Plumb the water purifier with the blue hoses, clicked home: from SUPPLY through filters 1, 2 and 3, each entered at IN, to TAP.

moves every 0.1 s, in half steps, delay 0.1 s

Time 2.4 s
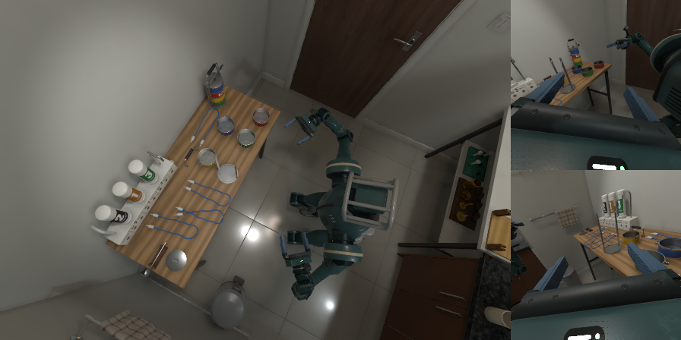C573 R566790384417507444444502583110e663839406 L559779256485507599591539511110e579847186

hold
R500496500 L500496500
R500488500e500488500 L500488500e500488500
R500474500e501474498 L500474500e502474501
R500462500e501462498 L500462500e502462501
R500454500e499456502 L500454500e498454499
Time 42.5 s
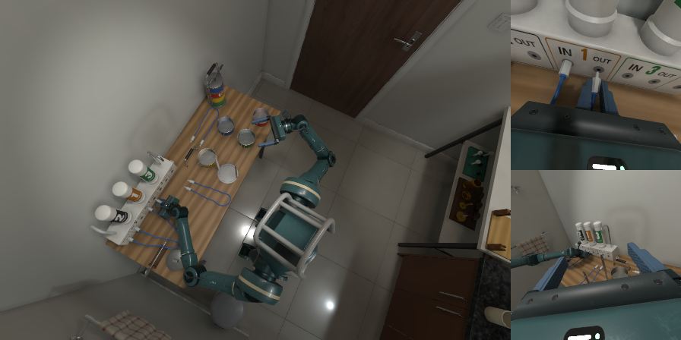C573 R514750366403507475475502597110e614799354 L385834305429560538547500588015e447795213

L493500505
L492500503
L491500505
L491502505
hold
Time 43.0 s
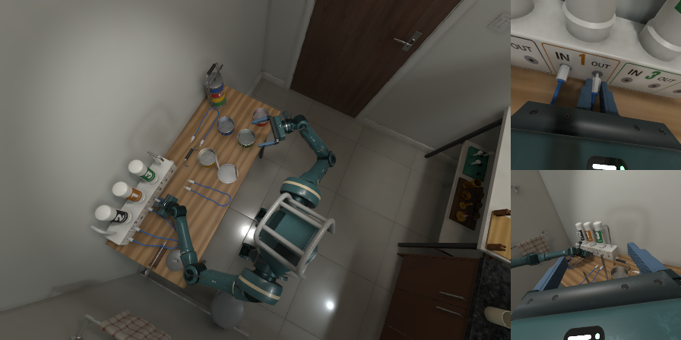C573 R514749366403507475475501597110e614799354 L383834306429560538547500588015e447795214

hold
hold
L486502506
L477500511
L470502516
L467502517e498482532
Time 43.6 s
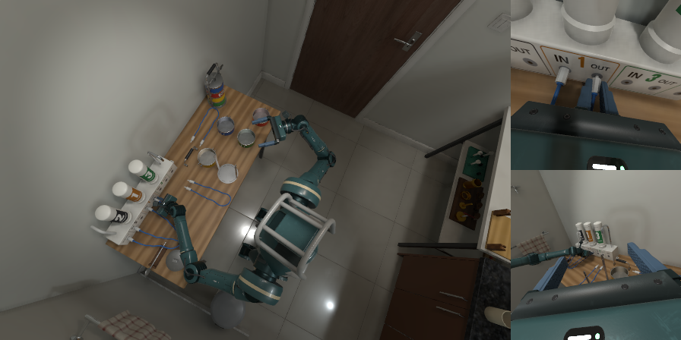C573 R515749365403507475475501597110e614799354 L382834307430561537547500588015e448794217

L462500519501500503500e496476531
L460500518e498478528
L463500517
L465500517
L480500510
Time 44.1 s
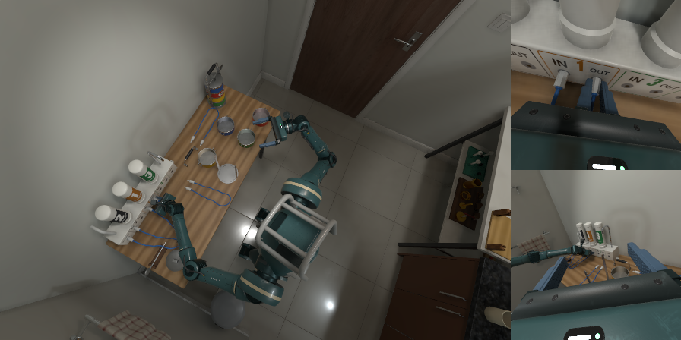C573 R515749365403507475475501597110e614799354 L381834307431563536547501588014e447790219

L492498503
L500498500
L503498499
L504498500
hold
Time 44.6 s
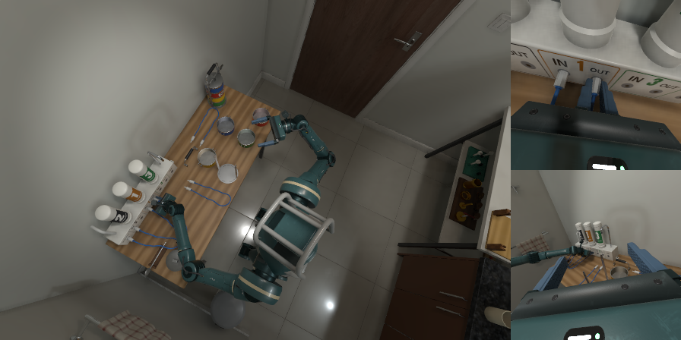C573 R514750366403507475475502597110e614799354 L381834307430561537547500588014e446791217

hold
L505498498502500501523
hold
L504498497
hold
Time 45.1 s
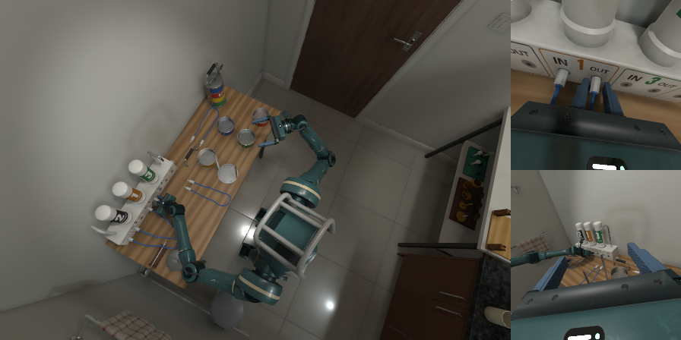C573 R514749366403507475475501597110e614799354 L381834307429560537547500588035e446791216

hold
hold
L510488498
L526468497
L548458506
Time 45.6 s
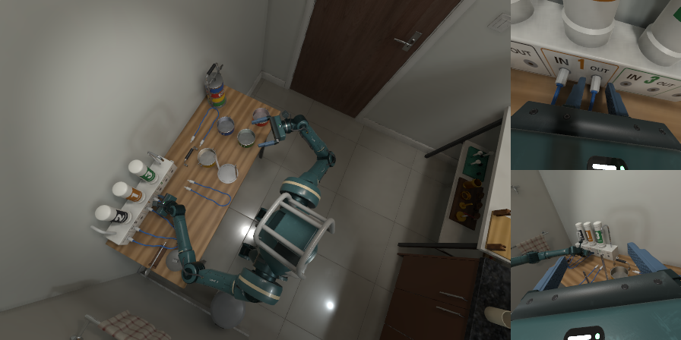C573 R514750366403507475475502597110e614799354 L384831306429560537547500588037e446791214

L573466520500498500500
L587482531e496484518
L592498540498498499500e493466532
L588506543e495460547
L589514545499498497500e502460556
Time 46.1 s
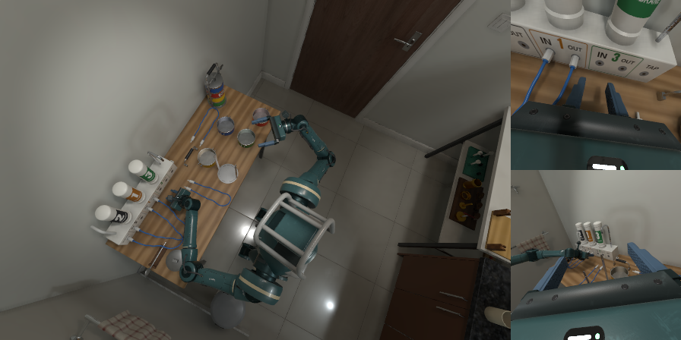C573 R514750366403507475475502597110e614799354 L406827314429561536546500589037e445785220

L586520544e508464562
L574526540501496498500e514472562
L553530532e516480554
L528530520e513488537
L510522512e507490521
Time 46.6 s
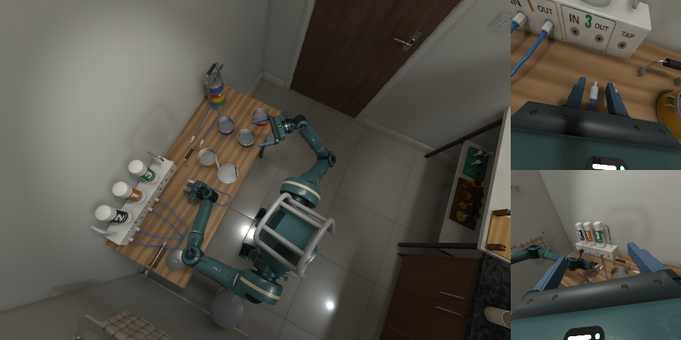C573 R514750366403507475475502597110e614799354 L423834324429561534543500590037e448778234

hold
hold
hold
L498512499
L496524498
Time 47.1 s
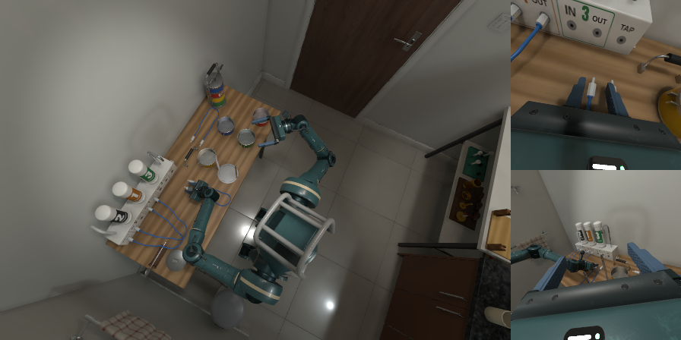C573 R514750366403507475475502597110e614799354 L423836324429562535544500590037e448778235

L497528496498502499500
L497524496e502498505
L498520499e503492508
L499514502e503496508
L500510500e502500505
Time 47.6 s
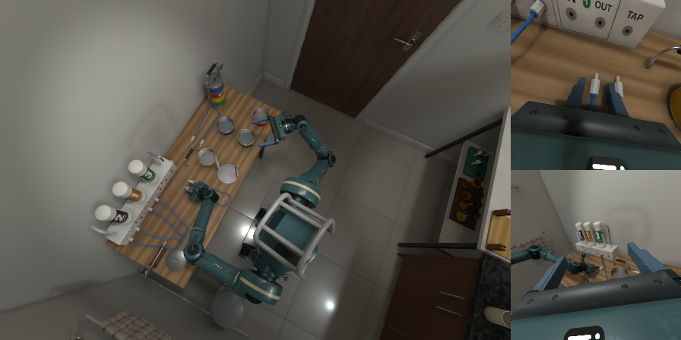C573 R514750366403507475475502597110e614799354 L423842324430562535544500590037e449779237

Le501500503
hold
hold
L500502500502500501463
hold
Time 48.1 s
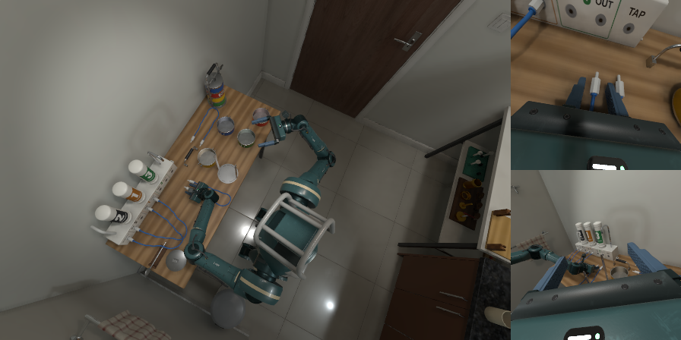C573 R514750366403507475475502597110e614799354 L422843324430562535544500590032e449779237

L501500498
hold
hold
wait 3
L503498499
L515482492
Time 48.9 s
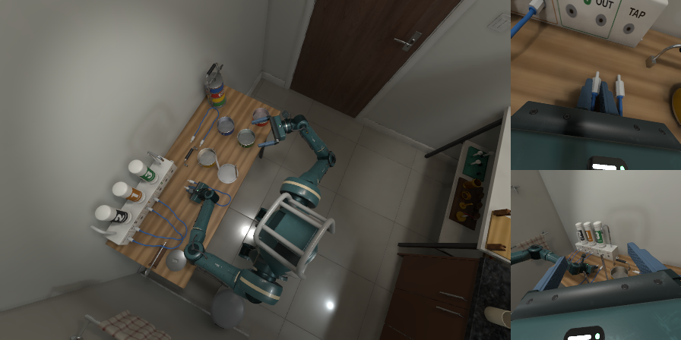C573 R514750366403507475475502597110e614799354 L423843323429562535544500590014e449779236

L532462480
L547452463
L551450445
L540454431498502499500e474462452
L520456421
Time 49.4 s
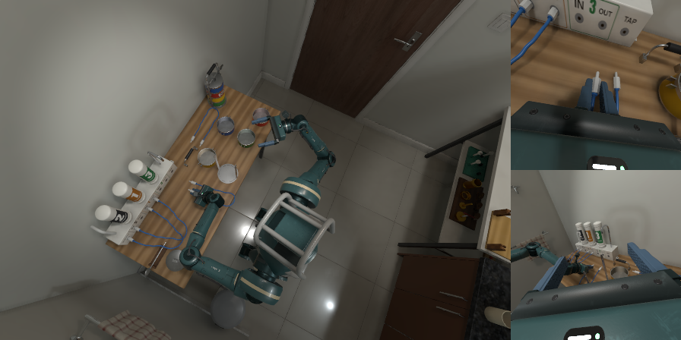C573 R514750366403507475475502597110e614799354 L433832314430562536545499589014e443771227

L492466416
L467474417
L444484424
L431492431500502500500e491474413
L422500440
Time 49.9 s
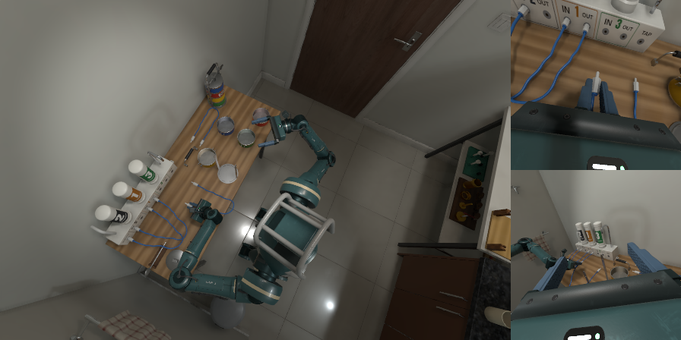C573 R514750366403507475475502597110e614799354 L426825292430562536545500589014e439764204

L416504448
L410508456
L409512463498502499500e504492460
L409516467
L409516472
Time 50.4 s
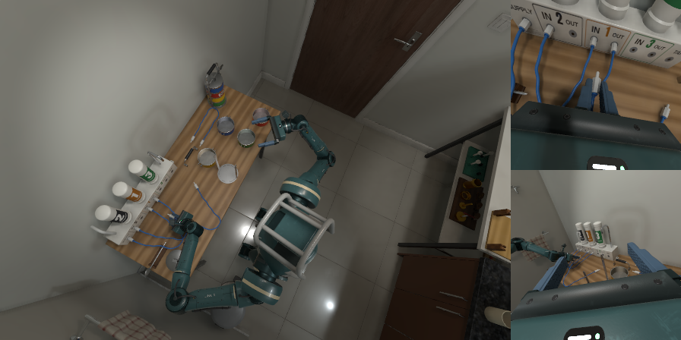C573 R514749366403507475475502597110e614799354 L403827280431563536547500588014e439762190

L408522478
L409524485e499508506
Re500500500 L419524494e497508521
L428520501499502502500e497510530
L448516506e499510526
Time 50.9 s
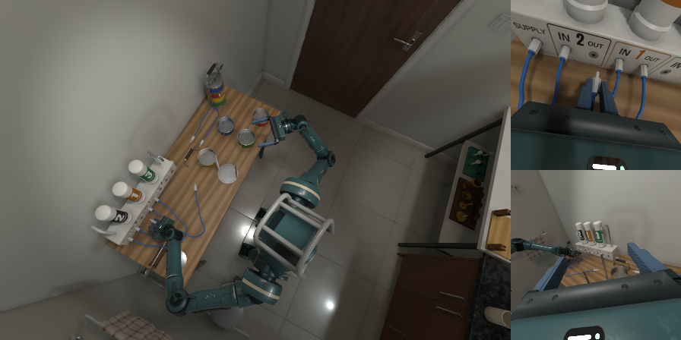C573 R514749366403507475475502597110e614799354 L379833276431563537547500588014e439765193

L466514506500500500500e498512521
L483504507e498504517
hold
L502500501
hold
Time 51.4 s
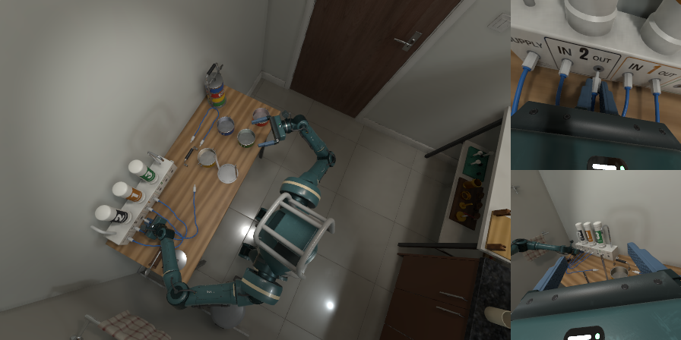C573 R514749366403507475475502597110e614799354 L372835277431562537548500588014e439766197

hold
hold
L497498501
L495498502
L494498504
L493500505
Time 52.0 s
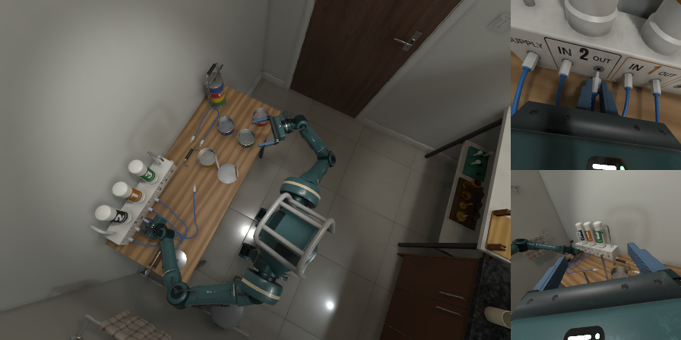C573 R514750366403507475475502597110e614799354 L372835278431562537547500588014e439766197

L493500505
L494500504
L492500503
L491500505
hold
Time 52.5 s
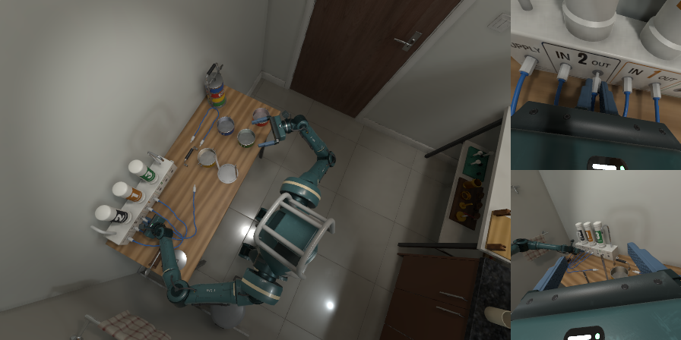C573 R514750366403507475475502597110e614799354 L370835279431562537548500588014e439766199

L495502502
hold
hold
L486500506
L477500511
L470500516
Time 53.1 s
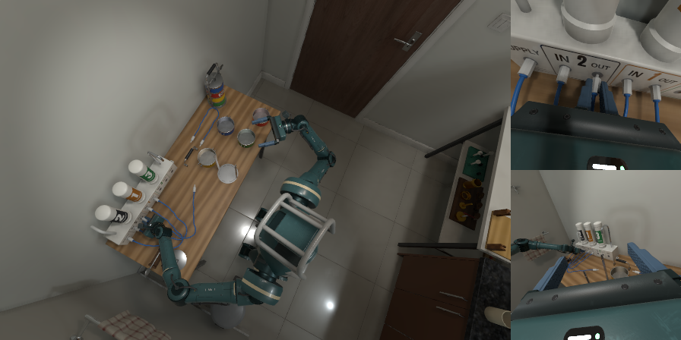C573 R515749366403507475475501597110e614799354 L368835280432563537548500588014e439766201

L467500517
L462500519
L459500520
L463500517
L465498517
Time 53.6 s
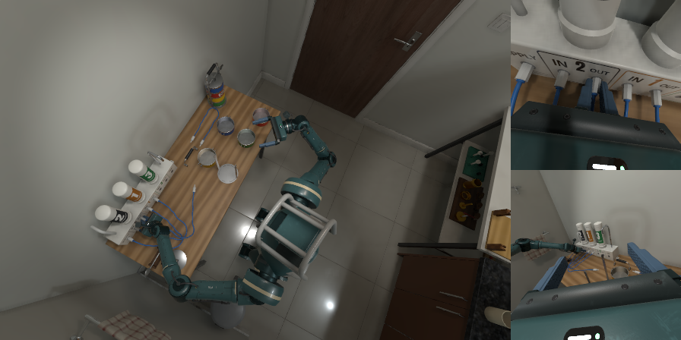C573 R515749365403507475475501597110e614799354 L367835280433565536547501588014e439767204

L478500509e501498507
L492500503e501500489
L500500500e501506485
L504498500e500504491
L504498500e500500496
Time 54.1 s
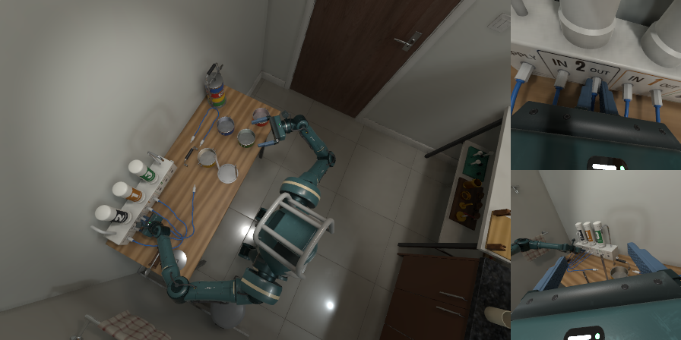C573 R514750366403507475475502597110e614799354 L367835280431563536547501588014e438766202

Le501500494
hold
hold
L505498498502502501523
hold
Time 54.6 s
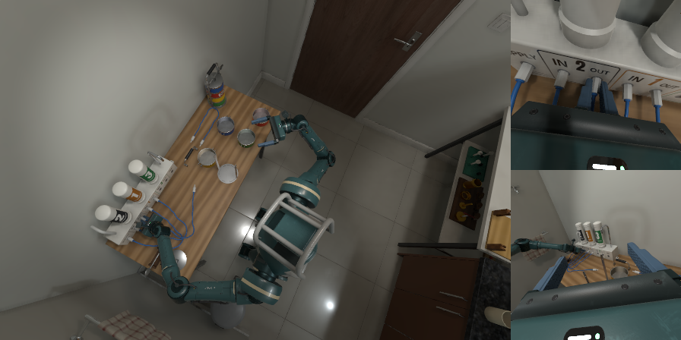C573 R514750366403507475475502597110e614799354 L367835280431563537548500588018e439767202

hold
L500500500500500500500
hold
hold
L503496499
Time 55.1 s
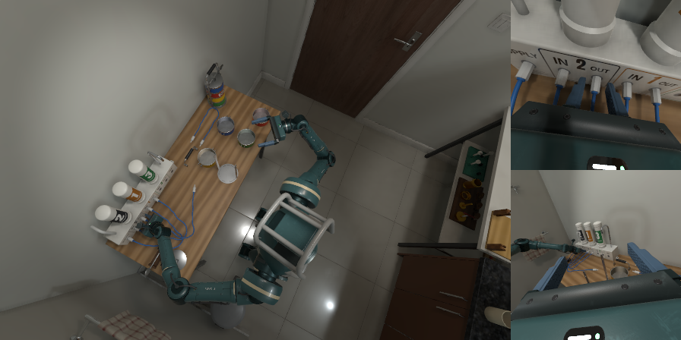C573 R514750366403507475475502597110e614799354 L368835280431562537548500588037e439766201

L517480502500504500500
L533462505500512500500
L550462520499522502500e501470470
L563476535501532503500e499476479
L568490544502536501500
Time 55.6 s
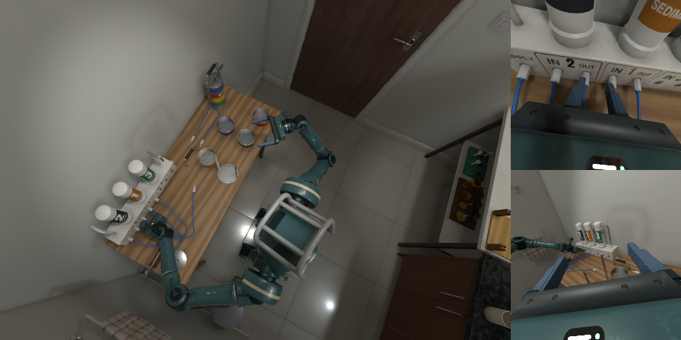C573 R514749366403507475475501597110e614799354 L378828284437561548561501579037e439761195

L566496547502536501500
L563500548502534501500
L563502548500536500500
L565504549500536500500
L565506549502536501500
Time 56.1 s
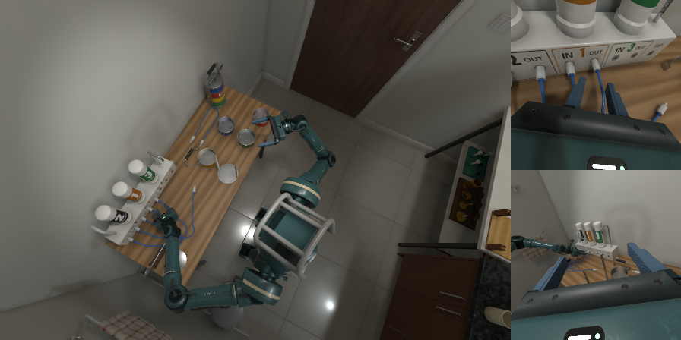C573 R514750366403507475475502597110e614799354 L396827297456561566583500555037e439760196

L567510550502536501500e499508515
L565508549502536501500
L563508548503536499500
L563510548502536501500
L563512548502536501500
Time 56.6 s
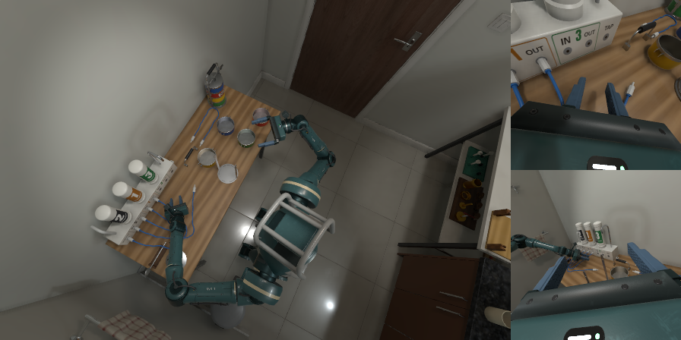C573 R514750366403507475475502597110e614799354 L414830310480559579597500524037e439758204

L561514548502534501500
L561516548502534501500
L555520542501532498500
L538522532501524498500e510502547
L523522522500514500500e505520527
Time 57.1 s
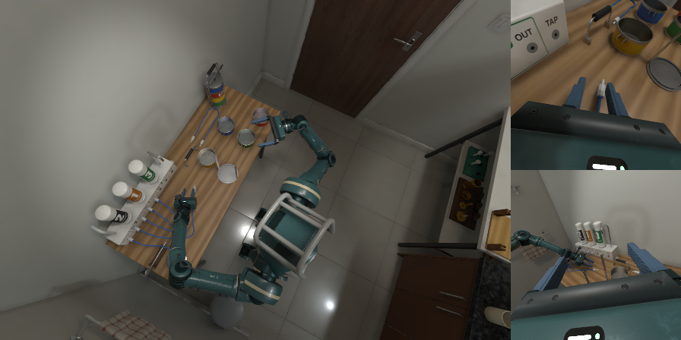C573 R514750366403507475475502597110e614799354 L428834321504558582600500495037e441754221

L509516509e502514510
L503504504
hold
hold
L505510498500498500500
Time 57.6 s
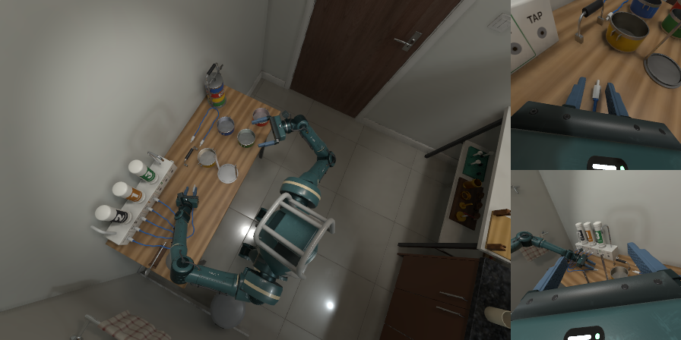C573 R514750366403507475475502597110e614799354 L430836323506558581600500493037e441756222

L509518495
L509522495500498500500
L504518497
L503518499
L500516500
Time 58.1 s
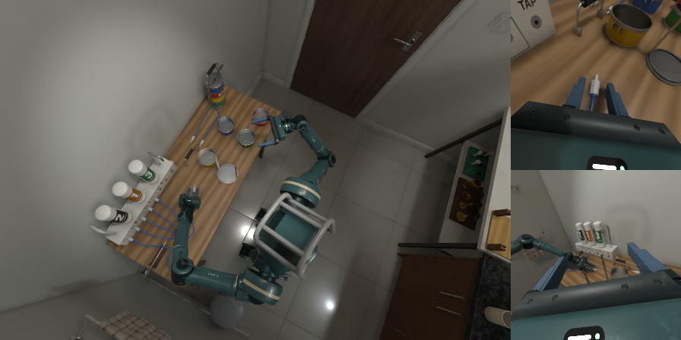C573 R514750366403507475475502597110e614799354 L431841322505558582600500494037e441762220

L500510500
hold
hold
L500500500500500500463
hold
hold
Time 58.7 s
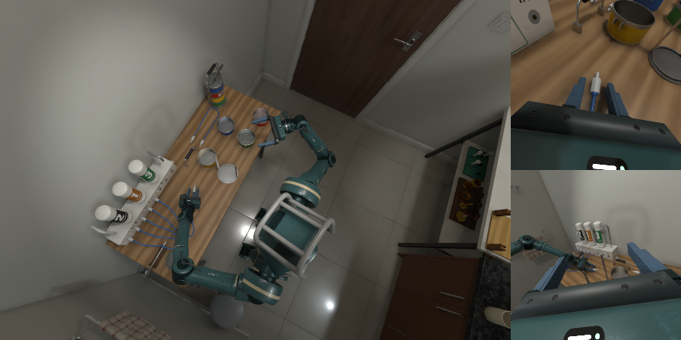C573 R514750366403507475475502597110e614799354 L431843322505558582600500494030e441763220

hold
hold
hold
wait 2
L499498502500498500500
L491480505500490500500
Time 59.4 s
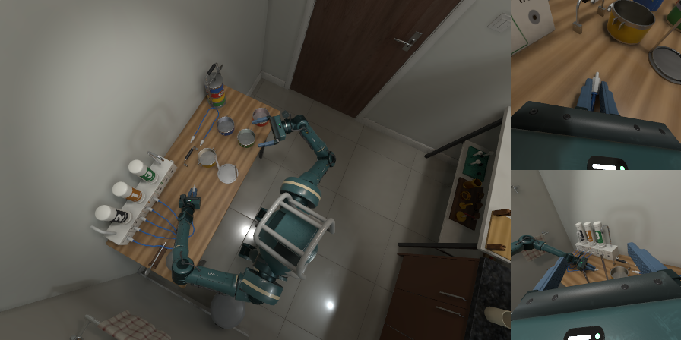C573 R514750366403507475475502597110e614799354 L431843322504558582600500494015e441763220

L479462507500480500500
L467464508500472500500
L463476507500466500500
L461484503500462500500
L457486497500462500500e501556474
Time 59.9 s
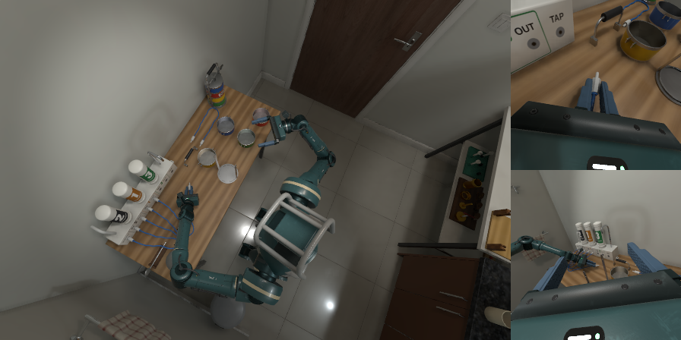C573 R514750366403507475475502597110e614799354 L424835324486558580598500518015e440768214

L456490494502462501500e504548487
L459492493502462501500
L461494490500462500500
L460496487500462500500
L461498488502462501500
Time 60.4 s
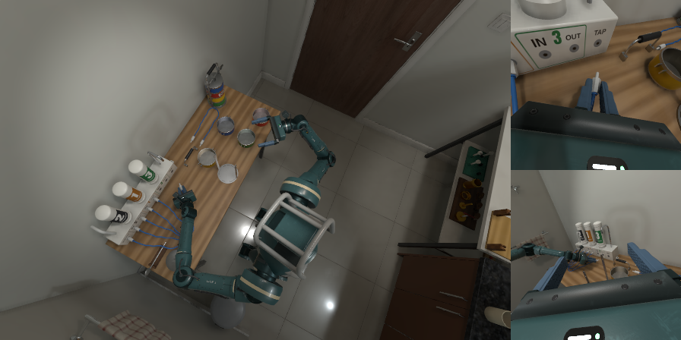C573 R514750366403507475475502597110e614799354 L413833322458558570586500551015e441779212

L462498486502462501500
L463500484500462500500e506510521
L462502482500462500500
L463502484500464500500
L461506483500464500500
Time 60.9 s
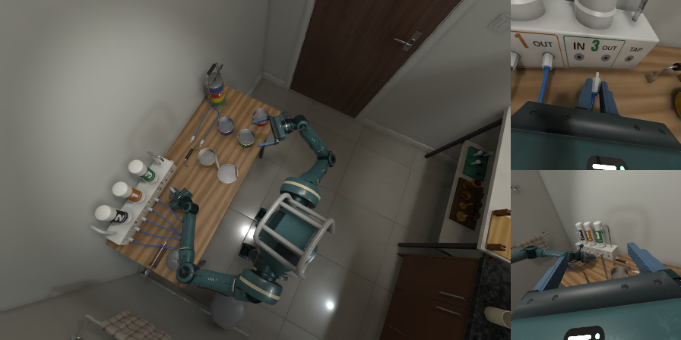C573 R514750366403507475475502597110e614799354 L402833318436557552563500578015e443783218

L462508491500472500500
L467508500500482500500
L479504501500490500500
hold
hold
